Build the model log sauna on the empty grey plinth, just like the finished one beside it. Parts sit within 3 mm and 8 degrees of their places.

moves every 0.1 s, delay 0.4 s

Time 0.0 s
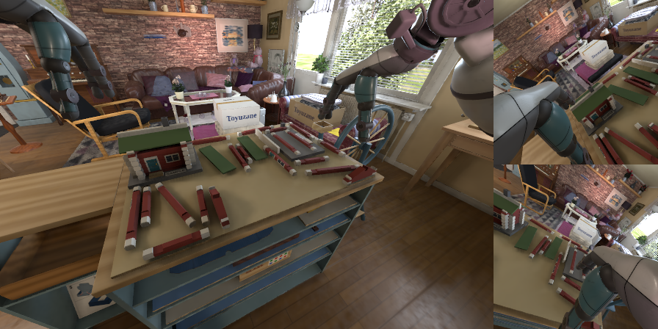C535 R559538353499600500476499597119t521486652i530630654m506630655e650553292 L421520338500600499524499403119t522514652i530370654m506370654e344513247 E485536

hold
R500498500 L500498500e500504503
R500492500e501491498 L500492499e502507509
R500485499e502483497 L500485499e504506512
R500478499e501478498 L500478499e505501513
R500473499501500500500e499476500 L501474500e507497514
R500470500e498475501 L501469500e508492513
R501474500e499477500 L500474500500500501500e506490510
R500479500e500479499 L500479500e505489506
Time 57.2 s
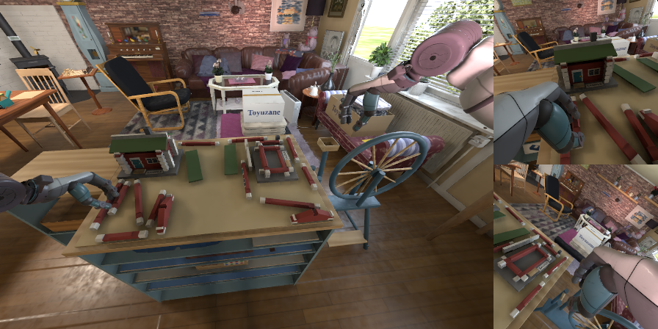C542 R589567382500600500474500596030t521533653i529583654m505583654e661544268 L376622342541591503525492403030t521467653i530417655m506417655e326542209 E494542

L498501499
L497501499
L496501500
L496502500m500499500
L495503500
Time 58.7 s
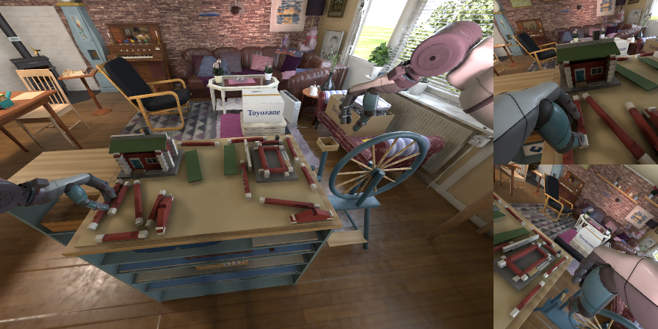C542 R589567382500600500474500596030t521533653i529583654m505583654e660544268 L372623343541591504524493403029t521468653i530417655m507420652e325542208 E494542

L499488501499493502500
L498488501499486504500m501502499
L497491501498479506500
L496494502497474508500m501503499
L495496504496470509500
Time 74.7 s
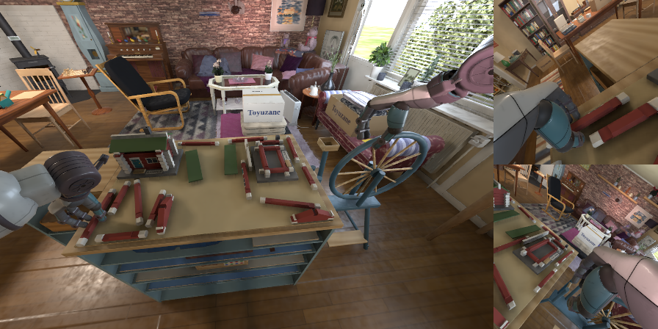C542 R591567357500600500474500596030t521533653i529583654m505583654e669537245 L367628328507600500599493510031t521468654i530417655m506416655e330555235 E494542

Lt500494500i500505500m500506500
Lt500499500i500505500m500502500
L500499500t500497499i500501500m500502499
L500498500t501490497i500503498m500503498
L500493500t502483495i499507497m500505498
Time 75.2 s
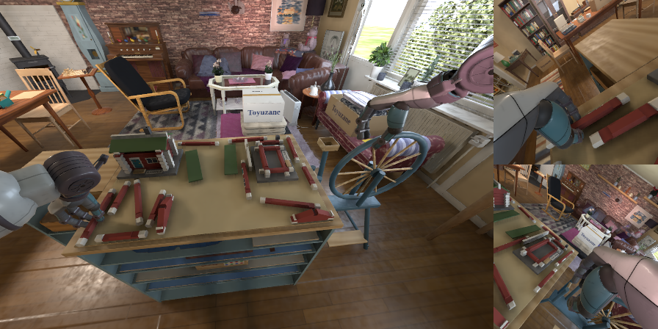C542 R591567357500600500474500596030t521533653i529583654m505583654e669537245 L367628328507600500599493510018t521461654i530422655m506423655e330555235 E494542

L501487500t502480493i499511496m500507497
L507478504500504500500t501481494
L516472508500509500500i500512496e501493508
L530471515500516500500t501483495e503495516
L542475521500521500500e506499524
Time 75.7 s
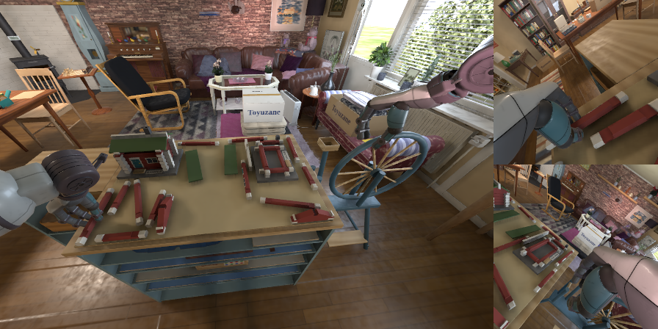C542 R591567357500600500474500596030t521533653i529583654m505583654e669537245 L367627328507600500599493510015t522459653i530423654m506424655e330555235 E494542

L549481524500525500500
L551486525500526500500
L551490525500527500500
L552491526500527499500e512504532
L552492526500528499500e513501532
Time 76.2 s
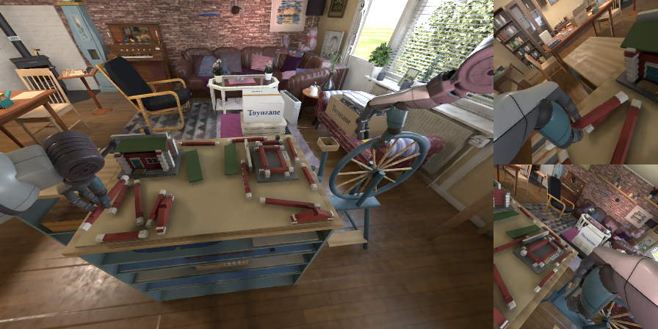C542 R591567357500600500474500596030t521533653i529583654m505583654e669537245 L383613336507600498598493481015t522459653i530424654m505424655e332554244 E494542

L552493526500528499500e514502531
L553495526501528499500e515504530
L553497526501527499500e516504530
L553498526501527499500e517504530
L552497526501527499500e519504530
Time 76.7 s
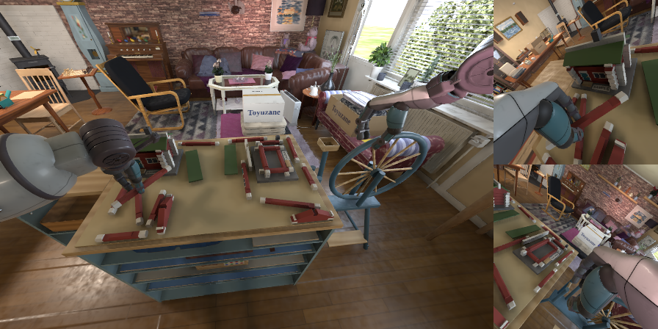C542 R591567357500600500474500596030t521533653i529583654m505583654e669537245 L407609347505600494580492441015t522459653i530424654m505424655e337555257 E494542

L552498526501528499500e519503529
L553499526500528499500e520503529
L553500526500528499500e522503529
L553500526501527499500e524503529
L553501526501527499500e524503528
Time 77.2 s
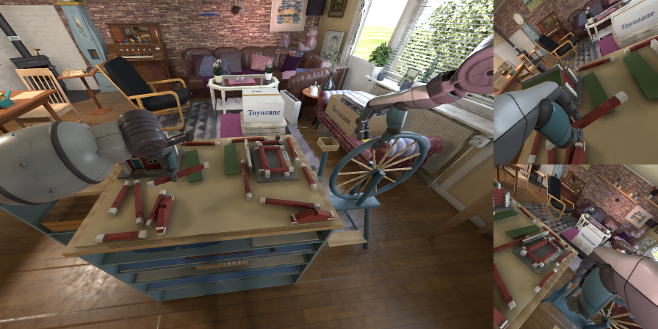C542 R591567357500600500474500596030t521533653i529583654m505583654e669537245 L437607361502600493539492408015t522459653i530424654m505424655e349558277 E494542

L553501526501527498500e527503528
L552502526500528498500e529503528
L552502526500528499500e531503528
L552503526501527499500e534503529
L553503527501527499500e537502529
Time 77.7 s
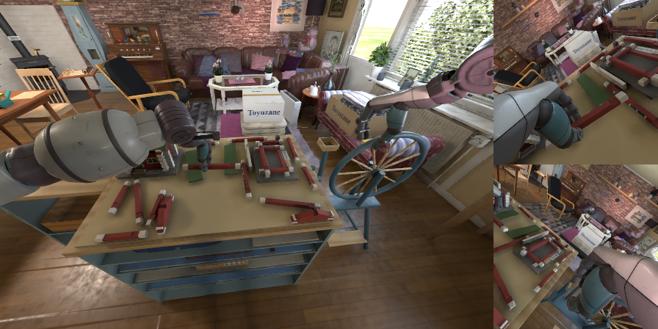C542 R591567357500600500474500596030t521533653i529583654m505583654e669537245 L462607373499600492495492400015t522459653i530424654m505424655e359558290 E494542

L553504526501527499500e540503528
L553504526500528499500t500483494e543503527
L552505526500528498500e547504527
L552506526500527499500e552505526
L552507526501527499500e557505525
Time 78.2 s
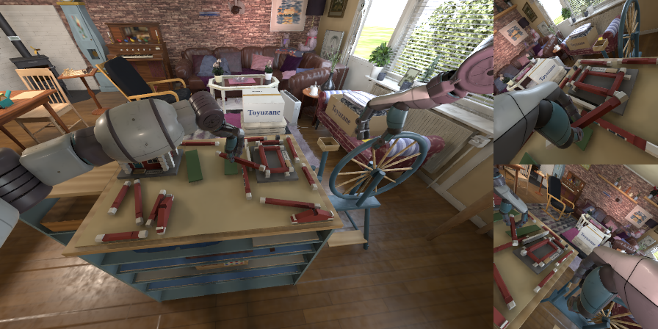C542 R591567357500600500474500596030t521533653i529583654m505583654e669537245 L489608386495600493449492415015t522459653i530424654m505424655e377559305 E494542

L553507526501527499500
L552509526500527499500
L550509525500526499500
L544511522501523500500
L537511518502519500500
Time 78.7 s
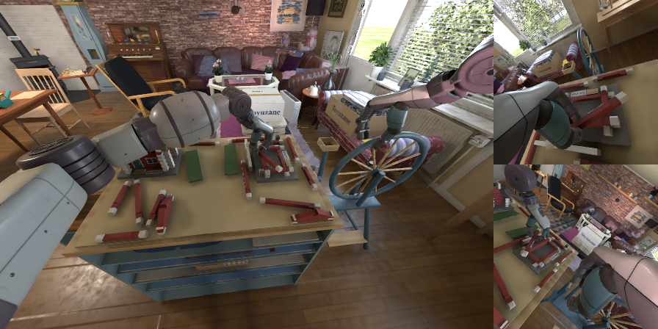C542 R591567357500600500474500596030t521533653i529583654m505583654e669537245 L516611398494600496414492449015t521459653i530424654m505424655e403561319 E494542

L525511512501513500500
L514510506501508500500
L505506503
hold
hold
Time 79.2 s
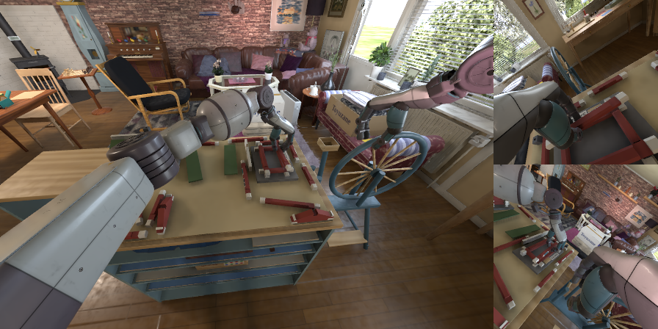C542 R591567357500600500474500596030t521533653i529583654m505583654e668537245 L538616409493600498401493487015t521459653i530424654m505424655e439563326 E494542

hold
L500501500500501500500e499495501
L499502500500502500500e499493502
L499503500e500494502
L499505500500501500500e501496501
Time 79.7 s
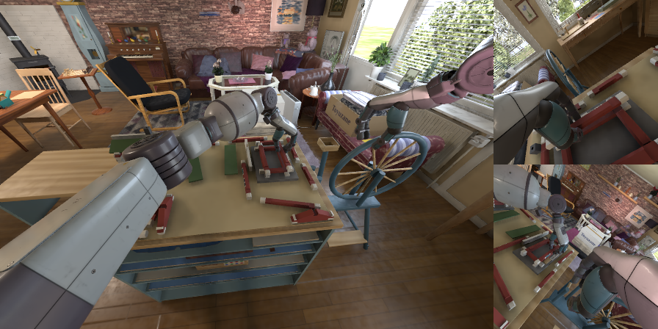C542 R591567357500600500474500596030t521533653i529583654m505583654e669537245 L541618411493600499401493492015t521459653i530424654m505424655e447563327 E494542

L500505500500501500500e501495501
L500506500e501496501
L500506500e500497501
L500505500e500497501
L500505500
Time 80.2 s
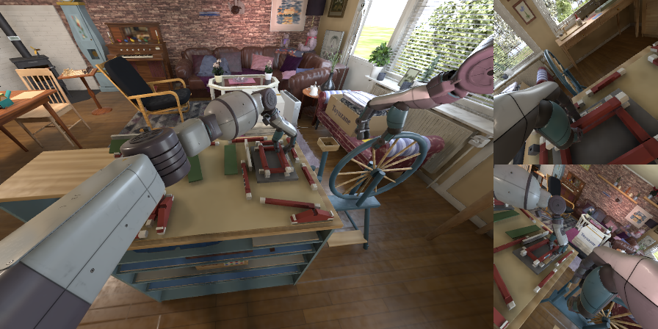C542 R591567357500600500474500596030t521533653i529583654m505583654e669537245 L540620411493600499400493494015t521459653i530424654m505424655e447561327 E494542

L500503500
hold
hold
Lt500491498i500506499m501504499
Lt501500500i500500501m500501500
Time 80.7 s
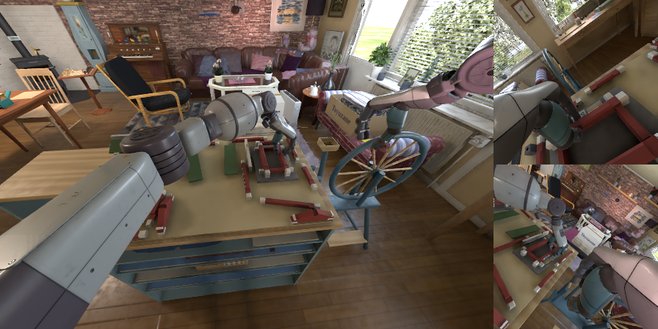C542 R591567357500600500474500596030t521533653i529583654m505583654e669537245 L541622411493600499400493494015t521459653i530424654m505424654e447559328 E494542

Lt500501500i500499500m500499500
L500502500
Lt500500499i500499499m500499499
Li500499500m500498500
Lt500505500i500495500m500494500
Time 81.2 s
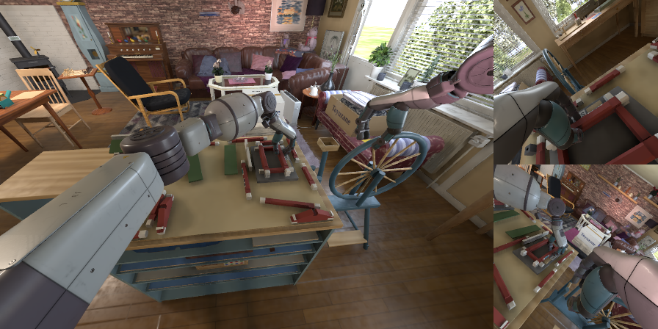C542 R591567357500600500474500596030t521533653i529583654m505583654e669537245 L541622411493600499400493494017t521461653i530423655m505424655e447559328 E494542

Lt500507500i500494500m500494500
Lt500505500
Lt500502500i500498500
L500497500
L500492500
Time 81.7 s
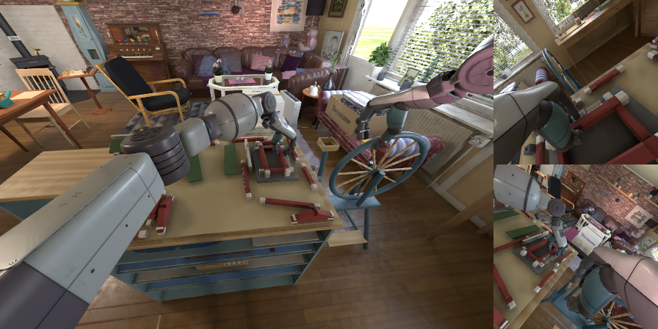C542 R591567357500600500474500596030t521533653i529583654m505583654e669537245 L540623411493600499400493494025t521464653i530420654m505419654e447559327 E494542

L502485497
L506478492
L514477482500499499500
L523482472500499498500e485493500
L529491463500499497500e485497500
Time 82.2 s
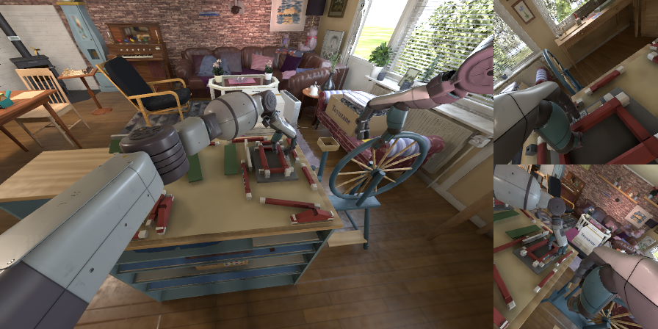C542 R591567357500600500474500596030t521533653i529583654m505583654e669537245 L541620410493600499400493494031t521468653i530416654m505416654e446558328 E494542

L533496459500499497500
L533503458500499497500
L533508459500499497500
L529513464499499497500e500508499
L523517472499499498500
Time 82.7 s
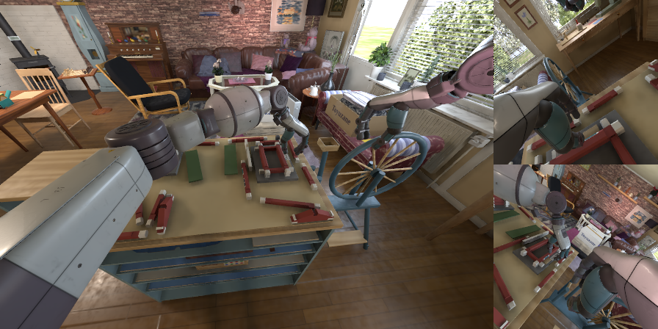C542 R591567357500600500474500596030t521533653i529583654m505583654e669537245 L551612398496600500400496493031t521468653i530416654m505416654e441555328 E494542

L514517483
L507516491500500499500
L502510497
L501505499
hold
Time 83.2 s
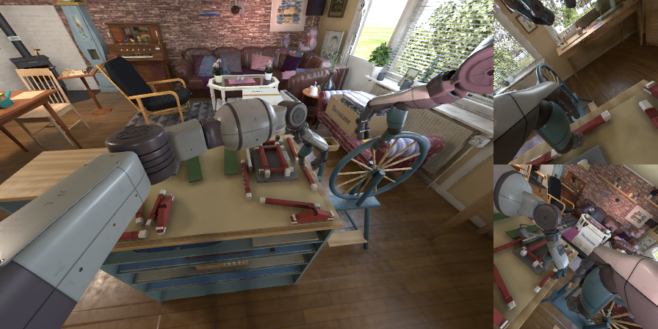C542 R591567357500600500474500596030t521533653i529583654m505583654e669537245 L565618380499600500400499491031t521468653i530416654m505416654e440558328 E494542

hold
L500500500
L500502500
L499505500
L500509501
L500512501
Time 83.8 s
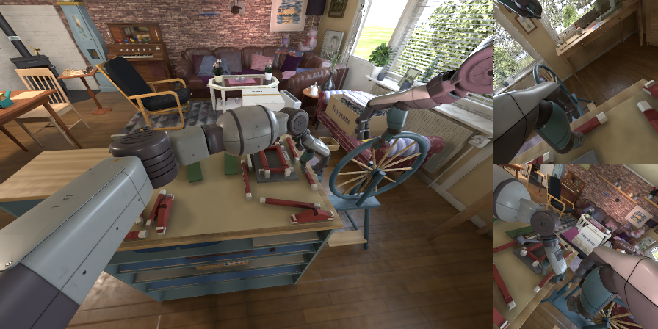C542 R591567357500600500474500596030t521533653i529583654m505583654e669537245 L566621378500600500400500491031t521468653i530416654m505416654e440561327 E494542

L500512500
L500511500
L500509500
L500507500
hold
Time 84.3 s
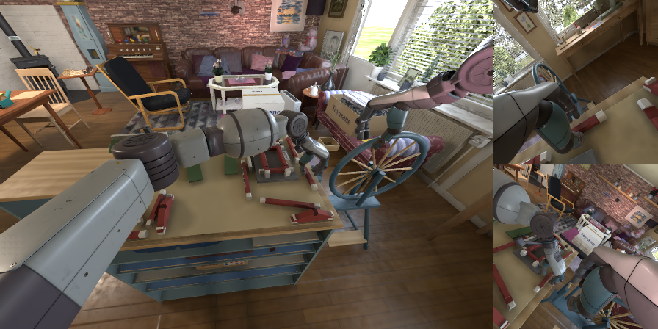C542 R591567357500600500474500596030t521533653i529583654m505583654e669537245 L566625378500600500400500491031t521468653i530416654m505416654e441563327 E494542

hold
L500500500
hold
hold
Lt500497500i500502500m500503500
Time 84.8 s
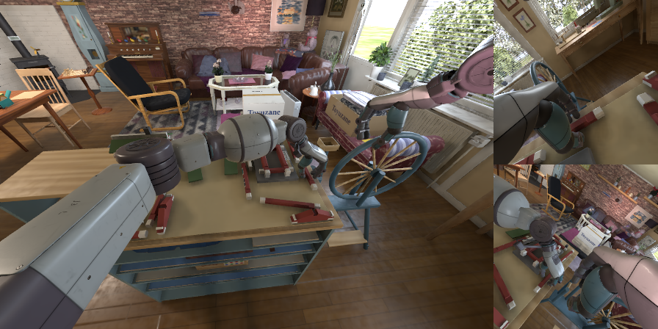C542 R591567357500600500474500596030t521533653i529583654m505583654e669537245 L566629378500600500400500491031t521468653i530416654m505416654e441566326 E494542

L501500500t500495500i500503500m500505500
Li500503500
L501500500t500496500i500503500m500505500
Li500504500m500505500
Lt500497500m500505500
L500499500t500502500i500504500m501500500
L500498500i500504500e500495501
L500494500i500504500
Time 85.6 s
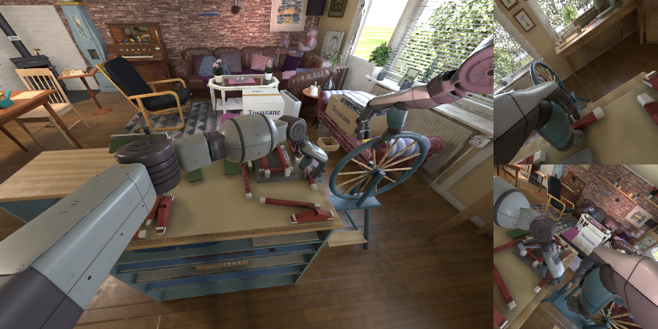C542 R591567357500600500474500596030t521533653i529583654m505583654e669537245 L567629378500600500400500491022t521463653i530420654m505422654e441566326 E494542

L500488501500499500500i500504500
L497481503500496500500i500504500
L493474509500492500500i500504500
L485472518500483500500i500505500
L479474525500475500500i500505500e479473503
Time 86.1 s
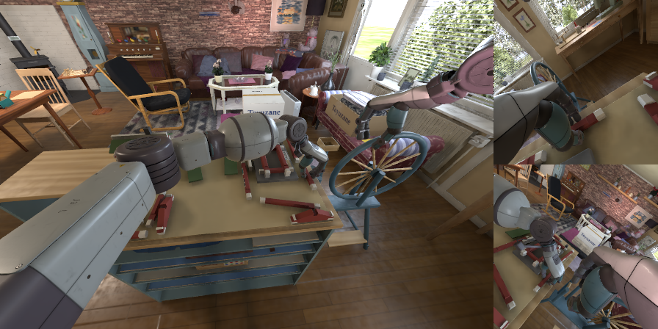C542 R591567357500600500474500596030t521533653i529583654m505583654e669537245 L567628378500600500400500491019t521464653i530426654m506423655e441564326 E494542

L474479530500470500500i500505500e478472502
L473484531500469499500t501494499i500503499m500502499e482475501
L473488532500469500500t500499500i500501500m499501500e486479500
L474491531500469500500t500496500i500501500m499505500e491483500
L474495531500468500500t500497501e495487500
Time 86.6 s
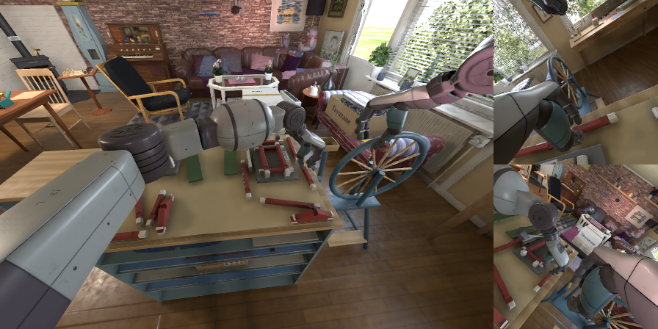C542 R591567357500600500474500596030t521533653i529583654m505583654e669537245 L561616385500600500405500469016t521464653i530432655m506423655e435556328 E494542

L473496532501468500500t500496501m500505500e498489500
L473499532501468501500t500495500m500505500e504492501
L473501532500468501500t500494500m500505500e509494502
L474503531500469501500t500494500m500505500e512497502
L475506530500470501500t500495500e515500502
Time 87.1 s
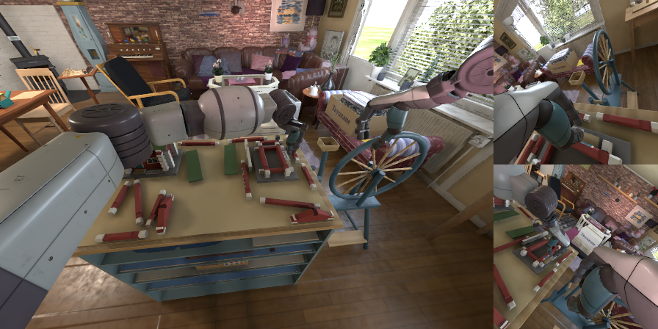C542 R591567357500600500474500596030t521533653i529583654m505583654e669537245 L548610401500600499436499423008t521460653i530436654m505428654e429546328 E494542

L479509526501474501500t500496500m500501500e517502502
L483512521501479501500t501492498i500505499m501503499e516504501
L489513513501486501500t501486495i499509497m501505498
L494513506500493501500
L498509502t501495498i500504498m500501500
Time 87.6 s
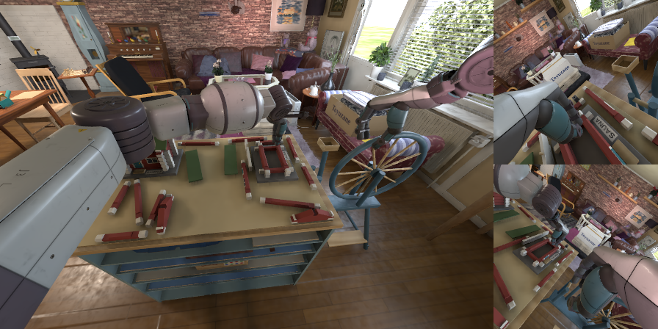C542 R591567357500600500474500596030t521533653i529583654m505583654e669537245 L534610417501600498486499401000t522452654i530436655m505435655e433543329 E494542

Lt501499499i500501499m500499500
hold
Lt500498499
hold
L501495498500501500500t500503500i500497500m499495501
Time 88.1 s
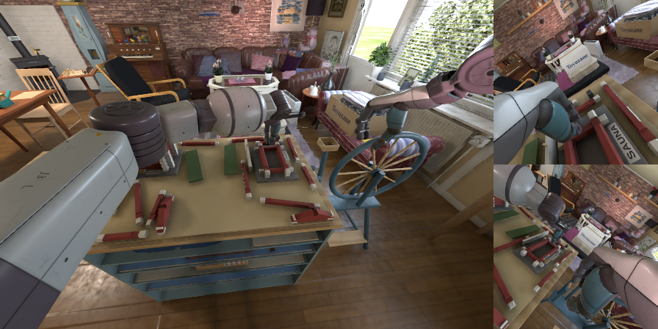C542 R591567357500600500474500596030t521533653i529583654m505583654e669537245 L529616424500600499508499400000t521450653i530436655m506438654e438546329 E494542

L504490496500505500500t500512500i500490500m500492500
L509487489500512500500t500517501i500484501m500484501
L515487481500519500500i500484501m500484501
L521489473500526500500i500491500e483494499
L526492469500531500500t501502500m500495500e484496498
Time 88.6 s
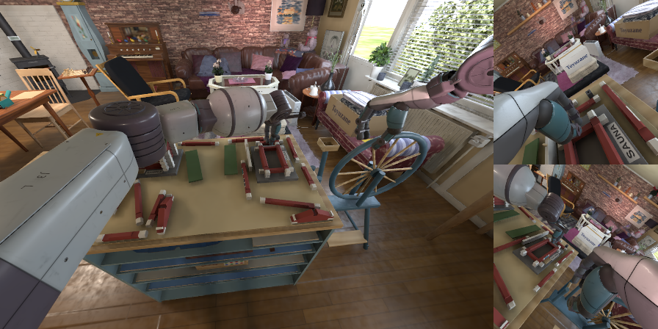C542 R591567357500600500474500596030t521533653i529583654m505583654e669537245 L530614423500600499505499400001t521454652i530432654m506433654e437545329 E494542

L528496467499533499500e487501498
L529498466499534499500e490505498
L528501465499534499500e494508499
L528503465499534499500
L529505466499534499500
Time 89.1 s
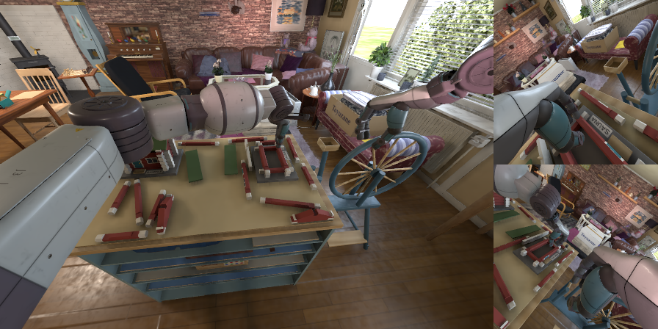C542 R591567357500600500474500596030t521533653i529583654m505583654e669537245 L539609412499600500466500406030t521467653i530417655m506417655e431543328 E494542

L529508466499535499500
L529512466499535500500
L528515467499533500500e519521500
L525519471499529500500e520521499
L519521477499523499500e518522498
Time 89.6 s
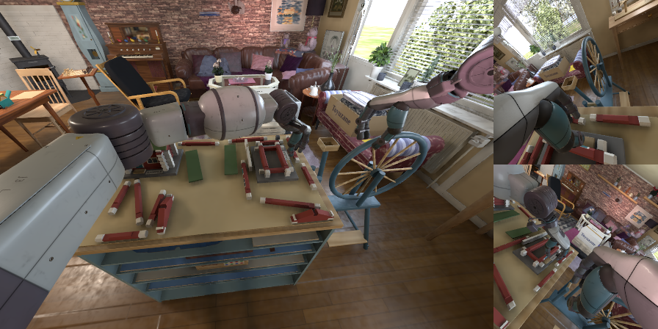C542 R591567357500600500474500596030t521533653i529583654m505583654e669537245 L553610394500600500419500442030t522467653i530417655m506417655e429547328 E494542

L512520485499514499500
L505516492499507500500
L502509498
hold
hold
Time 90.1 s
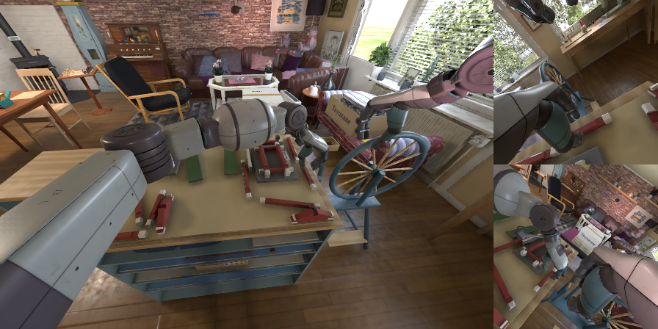C542 R591567357500600500474500596030t521533653i529583654m505583654e668537245 L565618379500600500401500488030t522467653i530417655m506417655e438557328 E494542

hold
L500503500
L500507500
L500511500
L500512500
L499512500
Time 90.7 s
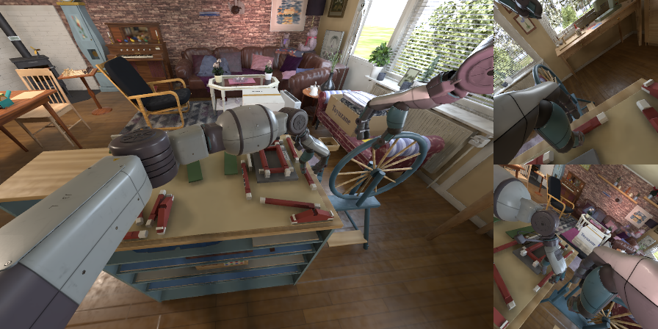C542 R591567357500600500474500596030t521533653i529583654m505583654e669537245 L566622378500600499400500492030t522467653i530417655m506417655e440561327 E494542

L499510500
L499508501
L500505500
hold
hold
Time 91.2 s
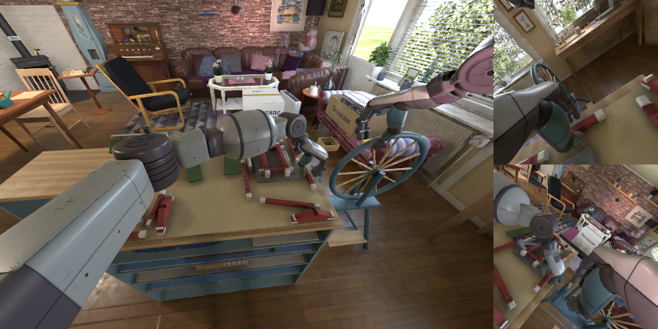C542 R591567357500600500474500596030t521533653i529583654m505583654e669537245 L566627378500600499400500492030t522467653i530417655m506417655e440564326 E494542

hold
Lt500496500i500504500m500504500
L501500501t500494500i500506500m500505500
Li500506500m500505500
Lt500496500i500506500m500505500
L501500500t500496500i500506500m500505500
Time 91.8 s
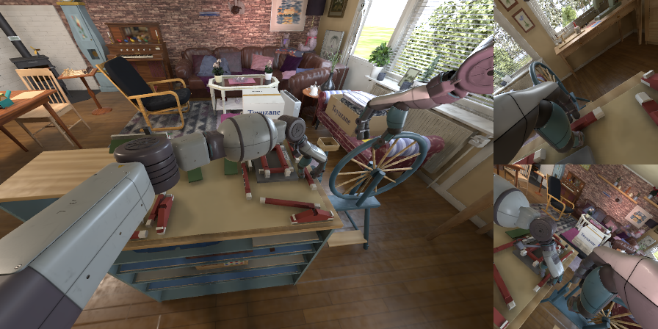C542 R591567357500600500474500596030t521533653i529583654m505583654e669537245 L566629378500600499400500492030t522467653i530417655m506417655e441565326 E494542

Lt500501500i500501500m500505500
L500499500t500496498i500503498m500501499
L500498500t501488496i500507497m500502498
L500494500t501481495i500511497m500503498
L499489500i500511497m500505498e497491502
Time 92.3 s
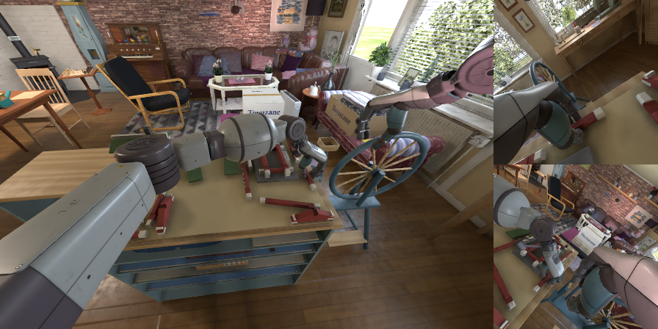C542 R591567357500600500474500596030t521533653i529583654m505583654e669537245 L566629379500600499400500492017t522462654i530424655m506424655e441565326 E494542

L497480504500497500500e493485502
L493473509500491500500t502484495i499512496e489480503
L486471518500482500500e484475503
L478475524500475500500
L474479530500470499500
